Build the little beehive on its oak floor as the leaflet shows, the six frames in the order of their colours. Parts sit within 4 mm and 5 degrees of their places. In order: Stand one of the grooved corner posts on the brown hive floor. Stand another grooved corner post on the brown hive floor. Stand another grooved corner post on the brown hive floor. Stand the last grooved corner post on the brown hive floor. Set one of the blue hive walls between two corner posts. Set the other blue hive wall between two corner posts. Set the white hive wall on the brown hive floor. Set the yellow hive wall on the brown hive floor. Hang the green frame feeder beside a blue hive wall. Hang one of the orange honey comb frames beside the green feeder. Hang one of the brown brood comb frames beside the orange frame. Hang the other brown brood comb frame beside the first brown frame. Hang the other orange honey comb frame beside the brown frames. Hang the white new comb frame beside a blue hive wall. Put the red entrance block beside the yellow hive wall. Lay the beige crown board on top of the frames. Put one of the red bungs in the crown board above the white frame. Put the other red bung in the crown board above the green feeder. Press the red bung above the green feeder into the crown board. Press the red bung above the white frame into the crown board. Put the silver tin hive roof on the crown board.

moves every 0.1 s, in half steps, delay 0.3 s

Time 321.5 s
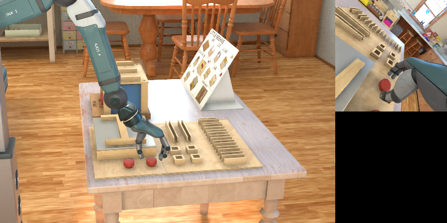C522 R494692630500600500600500503048t515515624i524579625m507578625e432558625

hold
Rt500505500i500495500m500495500
hold
Rt500505500i500495500m500495500
Rt500504500i500495500m500495500
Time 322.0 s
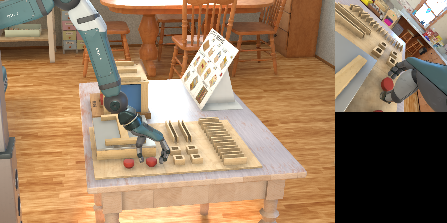C522 R494694630500600500600500503048t515515624i524579625m507578625e433560625

Rt500504500i500495500m500495500
Rt500504500i500495500m500495500
Rt500505500i500494500m500495500
Rt500500499i500494500m500499500
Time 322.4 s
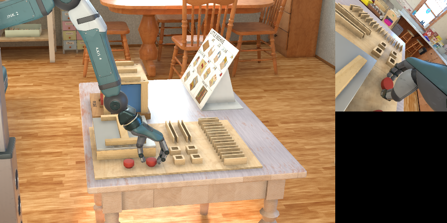C522 R494694630500600500600500503035t515521625i524572626m506572625e433560625

Rt500503499i500499499m500498499
Rt501510498i499497499m500496498
Rt501516497i499495499m500494498
Rt501513498i499495499
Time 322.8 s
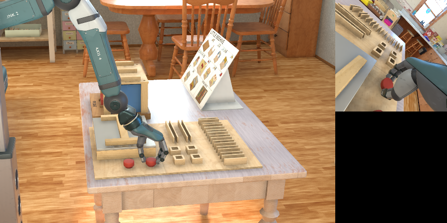C522 R494694630500600500600500503031t515522625i524567626m506569626e433560625

hold
hold
R500486500
R500462500
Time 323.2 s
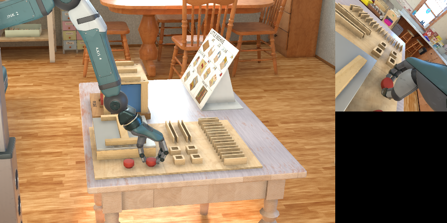C522 R494694630500600500600500503029t515524624i524567626m507569625e433560625

R500436500
R498418501
R500404500
R500396500
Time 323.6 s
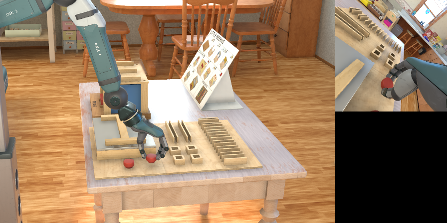C522 R494689630500600500600500503029t515524624i524567626m507568625e432557625

R500394500t501513497i499494498
R498394501t501514496i499493498m499493497
R501398513500498500500t501516496m499492497
R505406534500492500500
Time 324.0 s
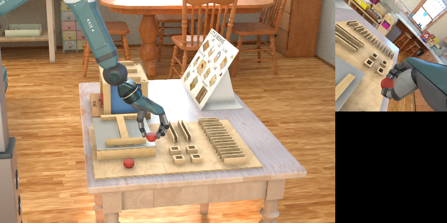C522 R494668630500600500600500503029t515524624i524567625m507568625e423542624

R509430563499488503500
R511460588501482502500i499492498
R509486603500480500500
R504498609500480500500
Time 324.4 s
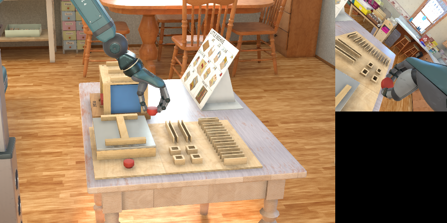C522 R495648635500600500600500507028t515524624i523567625m506568625e411529625

R499500610500480500500
R496500612500480500500
R491500612500480500500
R486500611502480499500
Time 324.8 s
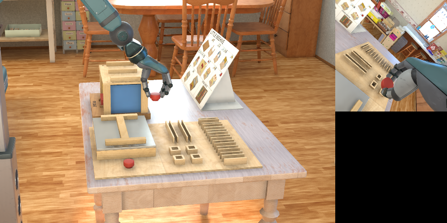C522 R496645656500600500598500521028t515524624i524567625m506568625e409528633

R480500610502480499500
R477500609500480500500
R472500608500480500500
R469498608502480499500
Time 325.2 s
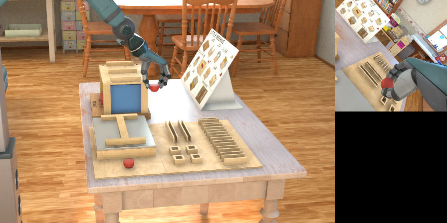C522 R495645679500600500594500535028t515524624i524567625m506568625e409531642

R465500605502482499500
R462500603500482500500
R459500602500480500500
R454500603500480500500
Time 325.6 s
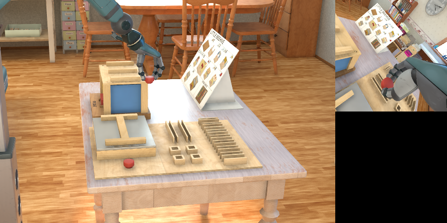C522 R489645701500600500587500549028t515524624i524567625m506568625e408533651

R449500599500482500500
R447498598502482499500
R443500596502482499500
R441500593500482500500
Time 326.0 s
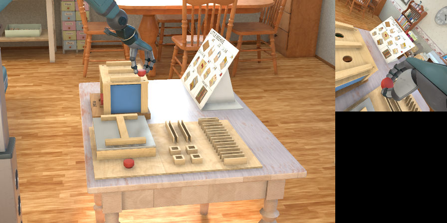C522 R480645722500600499579501561028t515524624i524567625m506568625e406536660

R442506584500484500500
R448520571500486500500
R463534550500490500500
R480544525t500515496
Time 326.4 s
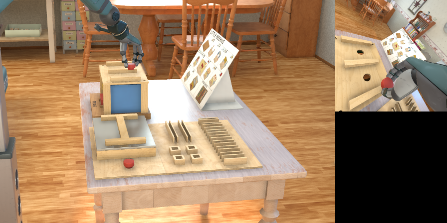C522 R469645742500600500571500571028t515524624i524567625m506568625e402539668

R493540507
hold
R500504500
hold
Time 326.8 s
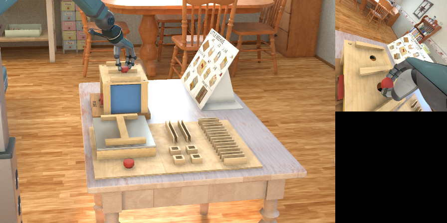C522 R463652750500600499566501575028t515524624i523567625m506568625e401544674

hold
R498504501
R498508501
R498512501
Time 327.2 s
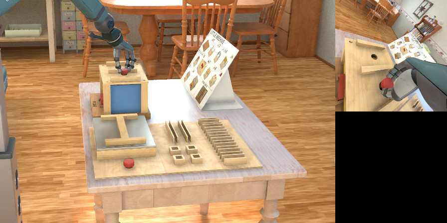C522 R463654750500600500566500575028t515524624i523567625m506568625e401545675

R500512500
R500512500
R500510500502500499500
R500506500
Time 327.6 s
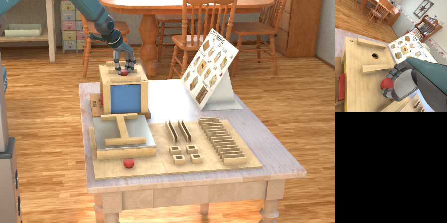C522 R462656750500600500566500575028t515524624i523567625m506568625e402546676

R500506500
hold
hold
R500500500
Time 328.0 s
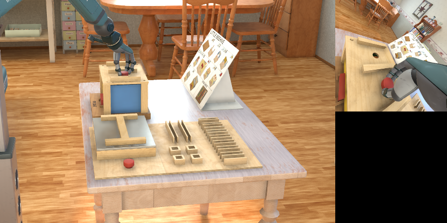C522 R462657750500600501566499575028t514524624i523567625m506568625e402547676

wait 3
Rt501509498i500496499m500496499
Rt500502500i500499500m500499500
Rt500498500i500502500m500502500
Rt500496500i500504500m500504500
Rt500494500i500508500m500507500
Rt500494500
Rt501497500
hold
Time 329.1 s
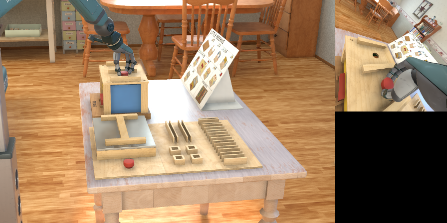C522 R462657750500600500566500575035t514521624i524570625m506571625e402547676

R500494500
R500478500
R503466493500502500500
R513462475500506500500m501500500
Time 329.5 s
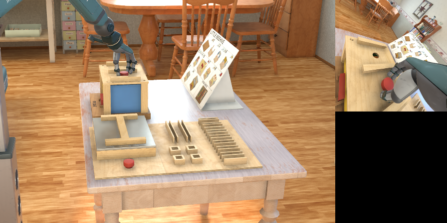C522 R462657750500600500566500575044t515517624i524576625m506576625e402547676

R526472452500510500500
R538484430500512500500
R545494414500516500500
R545498407500518500500
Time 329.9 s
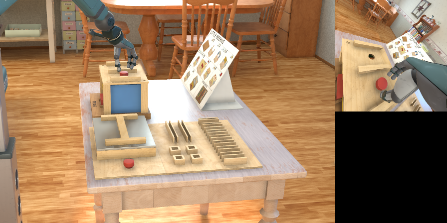C522 R464650747500600501568499573044t515517624i524576625m506576625e401543673

R544498403500518500500
R540498399498518501500
R536498396498518501500
R533500396500518500500
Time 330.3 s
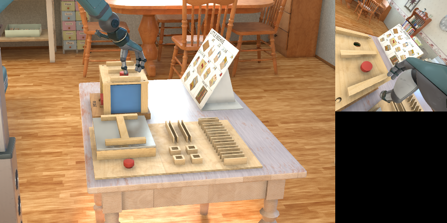C522 R473649729500600501576499565044t515517624i524576625m507576625e403538666

R530498395500518500500
R526498393498518501500
R521498392498518501500
R516498392500520500500
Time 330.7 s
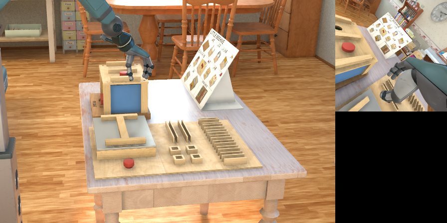C522 R480649708500600501584499554044t515517624i524576625m507576625e406534656

R512498393500520500500
R508498390500520500500
R504498391498520501500
R500498388498520501500
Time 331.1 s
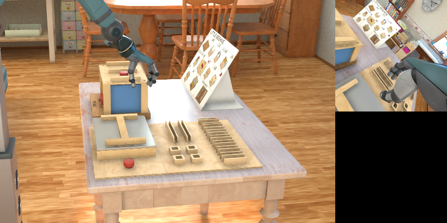C522 R484648686500600501591499541044t515517624i524576625m507576625e406530647

R494498390498520501500
R489498391499520498500
R485498391500522500500
R480498391500522500500
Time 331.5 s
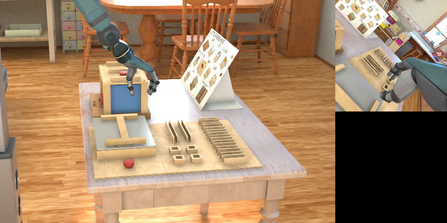C522 R484648663500600501596500527044t515517624i524576625m507576625e405526638

R474498393498522501500
R471498395498522501500
R472498411498518501500
R484498449498510501500
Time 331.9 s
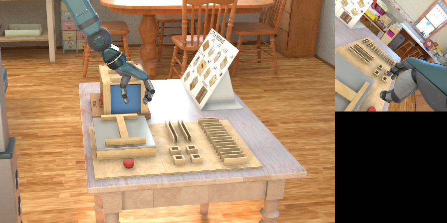C522 R480647642500600501599499511044t515517624i524576625m507576625e402523629

hold
R501500494
hold
R499516498t500498500i500502500m500502500
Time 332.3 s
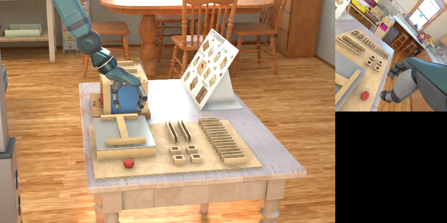C522 R476647627500600500600500501044t515517624i524576625m507576625e399520623

R500552500
R501586502i500502500
R502598499
R500598500
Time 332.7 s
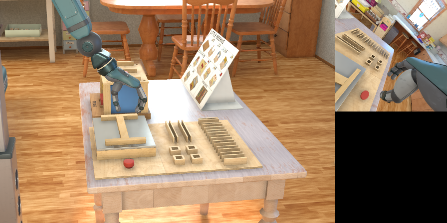C522 R476649627500600500600500501045t515516624i524577625m507577625e400521623

R499596498
R500594500
R500584500
R500564500
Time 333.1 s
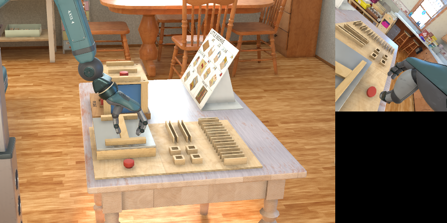C522 R476670627499600500600501501048t515515624i524578625m507578625e415533623

R499532498
hold
hold
hold
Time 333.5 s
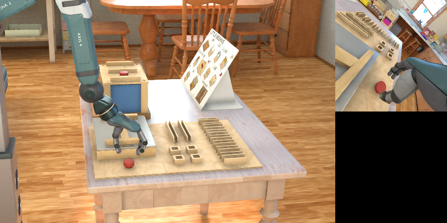C522 R476686627499600500600501501048t515515624i524578625m507578625e426546623

hold
R500520500
R500540500
R500542500
R501532502
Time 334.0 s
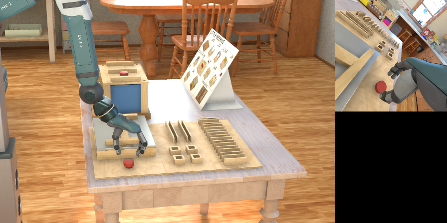C522 R476686627500600500600500501048t515515624i524578625m507578625e427547623

R498518501
hold
hold
hold
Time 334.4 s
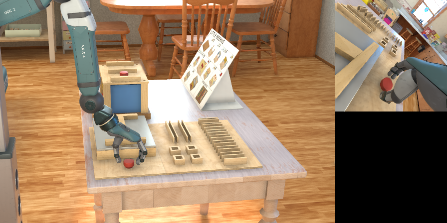C522 R476694627500600500600500501048t515515624i524578625m507578625e431554623

Rt500505500i500495500m500495500
hold
Rt500505500i500495500m500495500
Rt500504500i500495500m500495500
Rt500504500i500495500m500495500
Ri500495500m500495500
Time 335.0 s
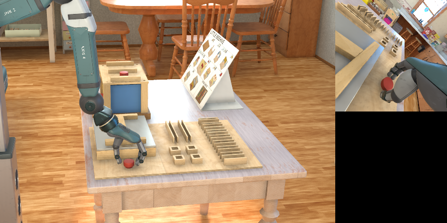C522 R476694627500600500600500501041t515518624i524575625m507574625e431555623

Rt500504500i500495500m500495500
Rt500499500i500495500m499500500
Rt500503499i500499499m500498499
Rt500510498i499497499m500496498
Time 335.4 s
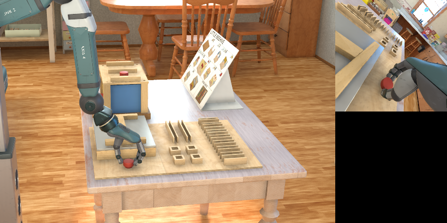C522 R476694627500600500600500501032t515522624i524569625m507569625e431555623

Rt501516497i499495499m500493498
Rt501511498i499496499m500495498
Rt501511498i499494498m499494498
hold
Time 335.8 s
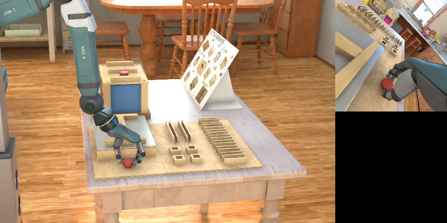C522 R476694627500600500600500501030t515522624i524567625m507568625e431555623

R500486500i499494499
R500460500t501512498
R500434500
R499414498t501512497m500494498
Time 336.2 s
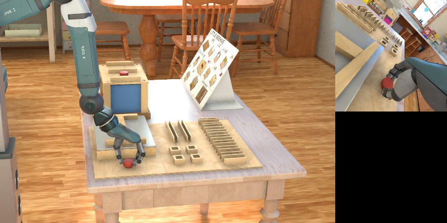C522 R476694627500600500600500501029t515524624i524567625m506568625e431555623

R500400500t501513497i499493498m500493498
R500392500t501514497
R501390502t501515497i499492498
R501388502
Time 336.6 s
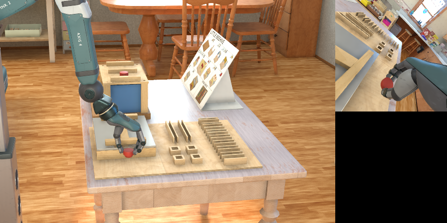C522 R476682627500600500600500501029t515524624i524567626m506567625e424544623

R506396517500496500500
R520412542500490500500
R531438570500484500500
R538470592500480500500
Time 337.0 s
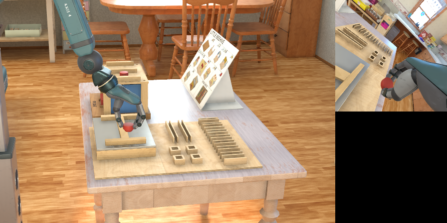C522 R476659627500600500600500501028t515524624i524567625m506567625e408527623

R536490605500478500500
R532498610501478502500
R527500613501480502500
R521500615502480499500
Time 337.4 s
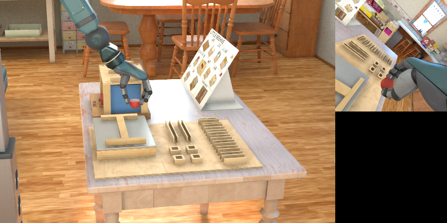C522 R482645640500600500599500511028t515524624i524567625m506567625e401522627

R515502616502478499500
R510500615502478499500
R505500615502480499500
R500500614502480499500
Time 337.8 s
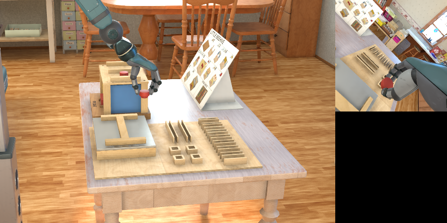C522 R488645663500600500596501526028t515524624i524567625m506567625e405526636

R493500616500480500500
R489500616500480500500
R485500614502482499500
R482500613502482499500
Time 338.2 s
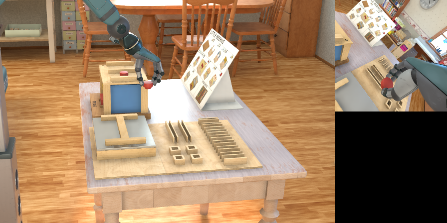C522 R489645686500600500591500541028t515524624i524567625m506567625e407530646

R477500612502482499500
R472500613500482500500
R469498610500482500500
R463498609502482499500
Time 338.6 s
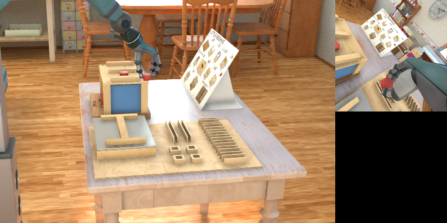C522 R487645710500600500585500553028t515524624i524567625m506567625e408535655

R459500607502482499500
R456500606500482500500
R453500604500482500500
R447500603502484499500
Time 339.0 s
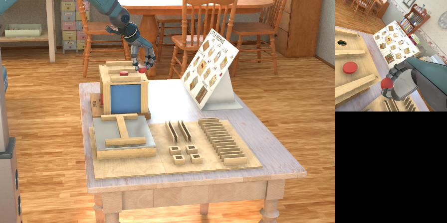C522 R481645733500600500577500564028t515524624i524567625m506567625e406541665

R443500600502484499500
R442500599500484500500
R444506591500484500500
R447518577502486499500
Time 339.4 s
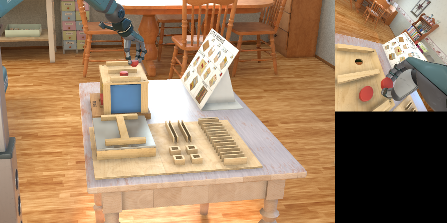C522 R471645755500600500568500574028t515524624i524567625m506567625e403547675

R459532555502490499500
R478546528
R494540509
R498522501
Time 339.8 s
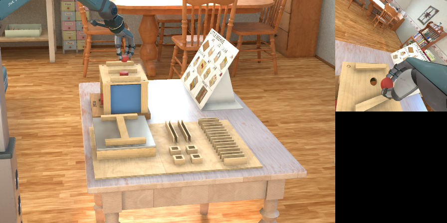C522 R460646773500600499559500581028t515524624i524567625m506567625e400555684

hold
hold
hold
R501502502
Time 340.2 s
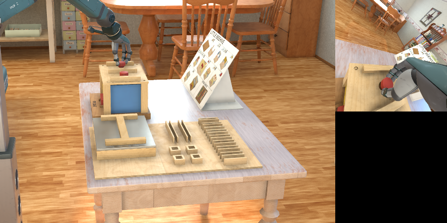C522 R458654777500600500557500582028t515524624i524567625m506567625e399560687

R501504502
R501508502
R501510502
R500512500
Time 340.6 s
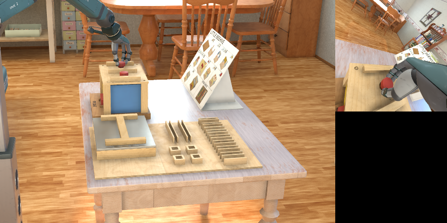C522 R457654777500600500557500582028t515524624i524567625m506567625e400560687

R500512500
hold
hold
R500500500
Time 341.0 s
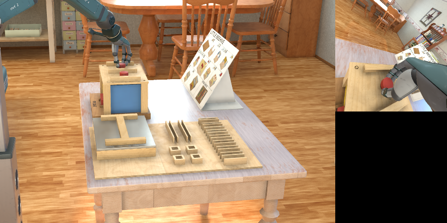C522 R458656777500600500557500582028t515524624i524567625m506567625e400562687

R500500500
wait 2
Rt501509498i499495499m500496499
Rt500502500i500499500m500499500
Rt500498500i500502500m500502500
Rt500496500i500504500m500504500
Rt500493500i500509500m500508500
Rm500508500
Rt500497500i500505500m500505500
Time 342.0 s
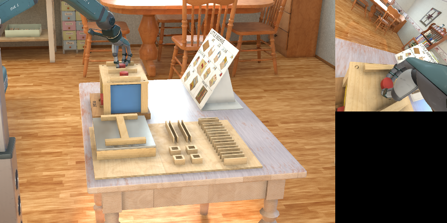C522 R458656777500600500557500582031t515522625i524568626m506568625e400562688

hold
R500494500t500501500
R500482500
R500472500503500498500
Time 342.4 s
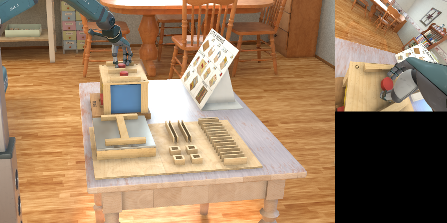C522 R458657777500600500557500582045t515516625i524576626m506576625e400562688

R499474498512500492500
R500482496520500487500
R498492494524500485500
R498496494524500482500
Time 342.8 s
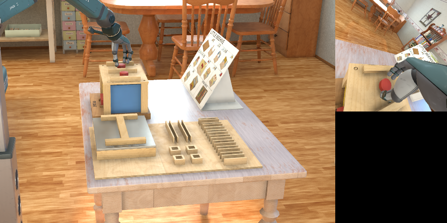C522 R458653777501600501557499582044t515517625i524577626m506577625e399560687

R497496492526500481500
R496494491524500485500
hold
R499500498503500498500
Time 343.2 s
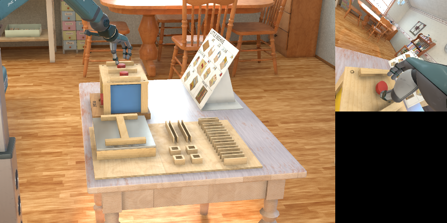C522 R458651777512598517556479580044t515517625i524577626m506577625e398554684

hold
hold
Rt502501500i500502500
Rt523509500i500512500m501509502
